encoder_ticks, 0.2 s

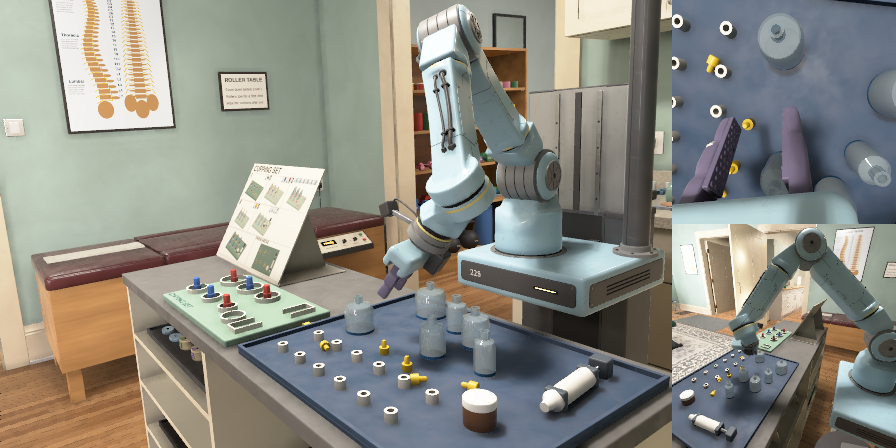R joints -6 43 26 108 -85 72 -55, 546 105 107, 20 -54 -82, -94 -35 -1, 38. Torso joints 519. Base. Camera 1108 763 373, -55 -81 -18, -82 57 -6
1979,2533,2349,3280,1085,2864,1425,38,519,0,0,2048

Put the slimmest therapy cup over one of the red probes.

1907,2555,2360,3236,1106,2920,1429,38,520,0,0,2048
